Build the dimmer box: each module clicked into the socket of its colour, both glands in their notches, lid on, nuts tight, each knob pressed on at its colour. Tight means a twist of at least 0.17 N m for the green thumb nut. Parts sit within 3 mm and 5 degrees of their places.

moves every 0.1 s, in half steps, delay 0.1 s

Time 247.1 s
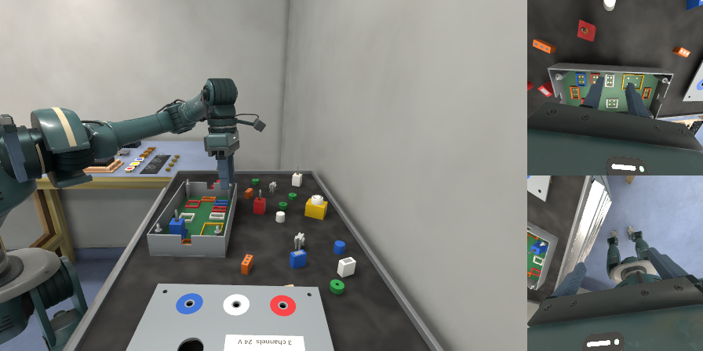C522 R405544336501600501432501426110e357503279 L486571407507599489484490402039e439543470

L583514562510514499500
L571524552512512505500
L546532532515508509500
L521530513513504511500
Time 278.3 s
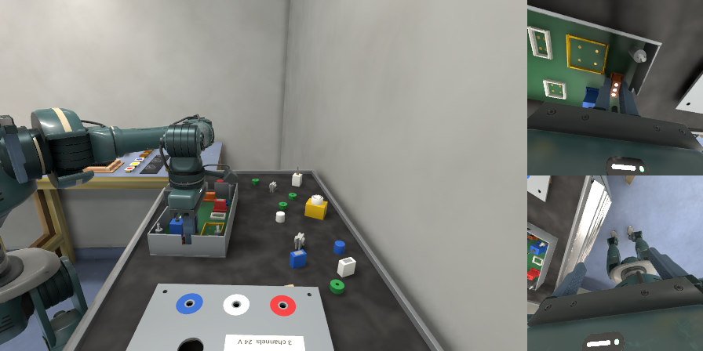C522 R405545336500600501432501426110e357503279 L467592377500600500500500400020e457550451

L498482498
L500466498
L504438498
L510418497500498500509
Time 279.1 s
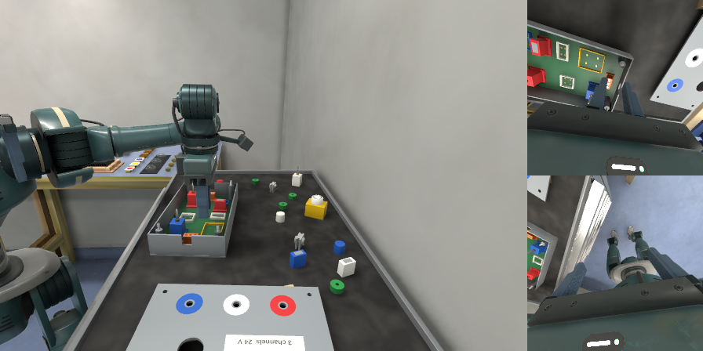C522 R405544336501600501432501426110e357503279 L475573375500600499506499400027e461546444

L621504474502474500500e525490439
L621504476500474498500
L623504476500474498500
L619508476502474498500
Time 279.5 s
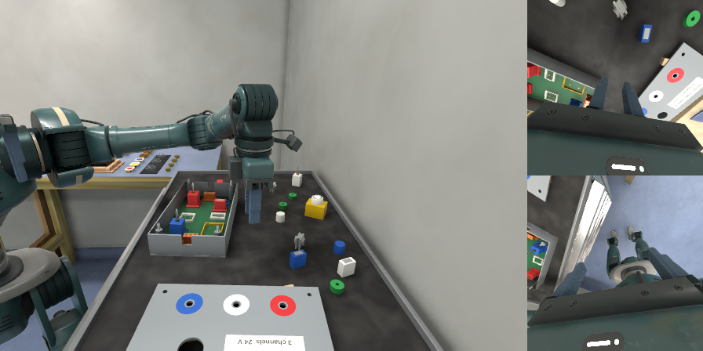C522 R405544336501600500432501426110e357503279 L503571369499600500526500403027e467544431

L605524478502478498500
L583542482500484496500
L550546491500490496500
L522540497
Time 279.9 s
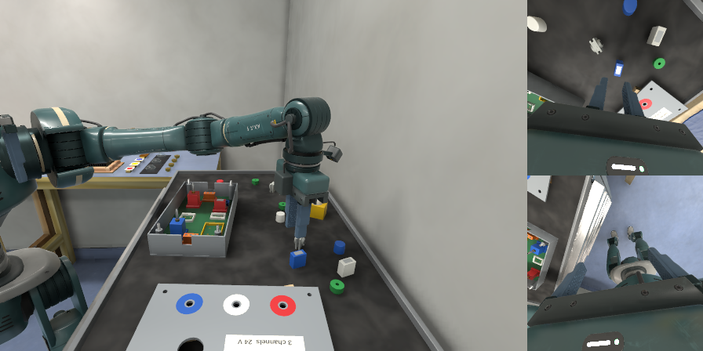C522 R405545336501600501432501426110e357503279 L521575365499600500539500408027e470543415

L508526500
L502516500
hold
L500504500
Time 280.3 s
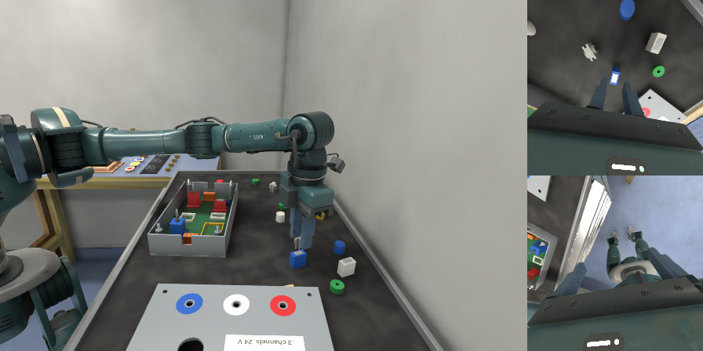C522 R405544336501600501432501426110e357503279 L524581364500600500540500408027e470545413

hold
hold
L500510500
L500522500
L500538502
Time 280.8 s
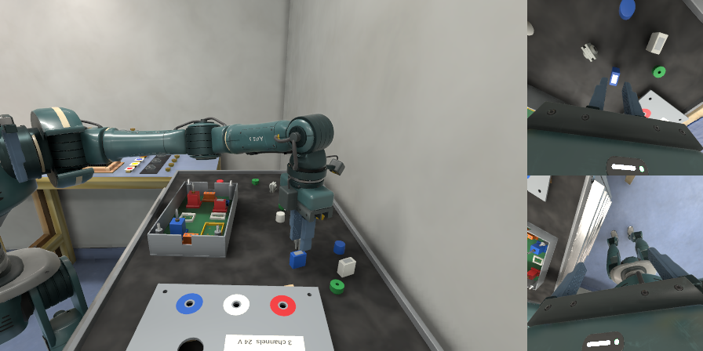C522 R405544336501600501432501426110e357503279 L524583364500600500540500408027e470546414

L500548502500498500500
L498544502
L498530500
L500514500
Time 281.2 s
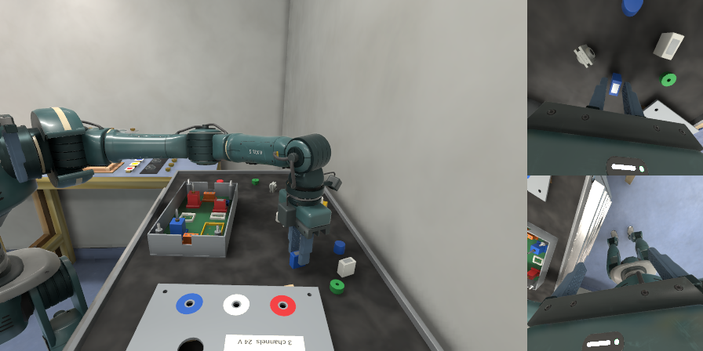C522 R405545336501600501432501426110e357503279 L524591364500600500541500409027e470549416

hold
hold
L500500498500500500479
hold
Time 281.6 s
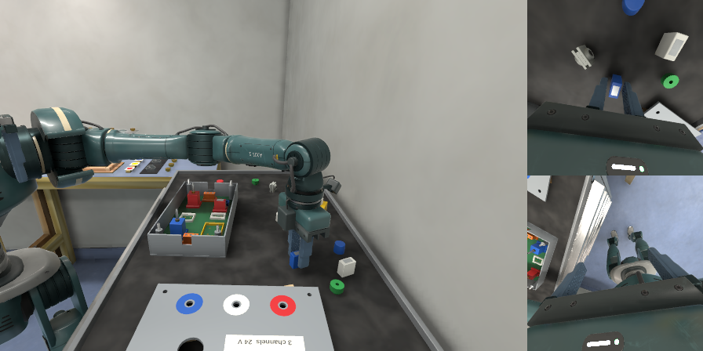C522 R405545336501600501432501426110e357503279 L524593364500600500541500409027e470550416

hold
hold
hold
hold
L500486500
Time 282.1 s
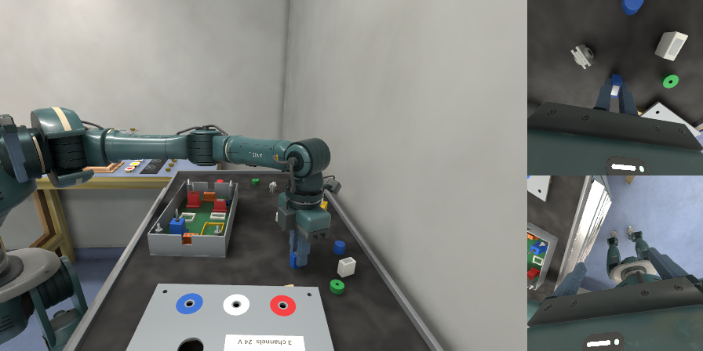C522 R405545336501600501432501426110e357503279 L524593364500600500541500409014e470550416

L500468500
L500440500
L496418504
L481412523498506496500
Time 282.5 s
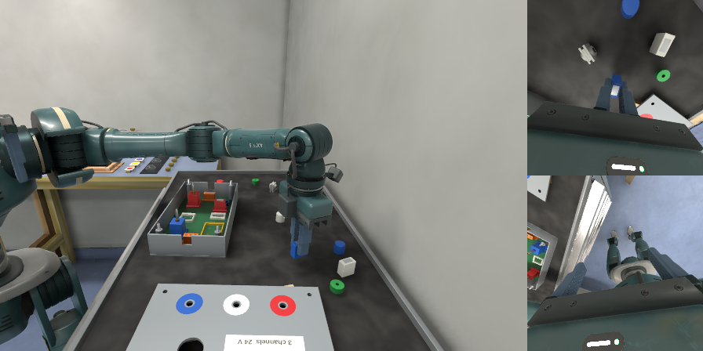C522 R405545336501600501432501426110e357503279 L524584364500600500541500409014e470547415

L462424548494510494500
L446454575492514492500
L433484590490516495500
L427500596492518494500
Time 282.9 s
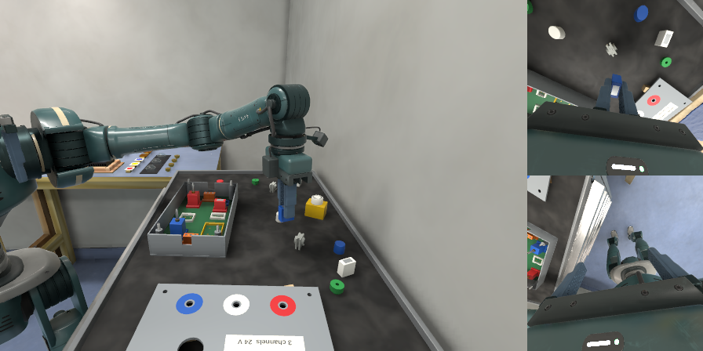C522 R405545336501600501432501426110e357503279 L517571373504600496535495407014e468544427

L425500594494518494500
L425500594496518496500
L425500594500518500500
L427502596502520502500
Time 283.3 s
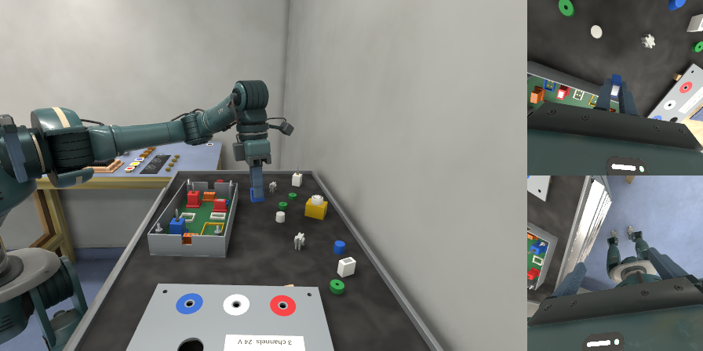C522 R405545336500600501432501426110e357503279 L500571395509599490521488403014e456547453

L427500596502520500500
Re500500500 L425500596502518500500e412516575
L427504592504518500500e411516565
Re500500500 L438526577508516506500e421500550
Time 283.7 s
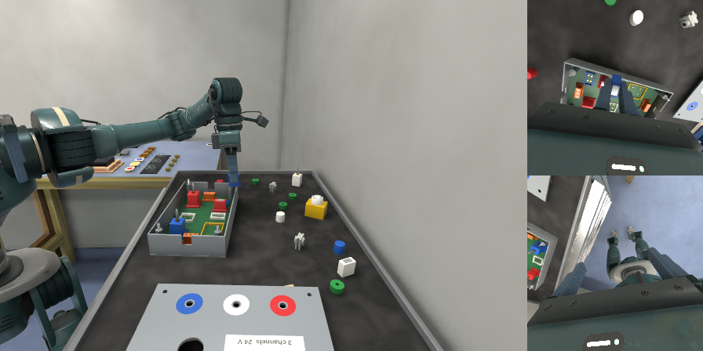C522 R405544336501600501432501426110e357503279 L485571415509599491508490401014e439549470

L453546561515512511500e436476533
L476548533515506513500e471472514
L493536512511502509500e492476502
L500524502506500506500e500486500
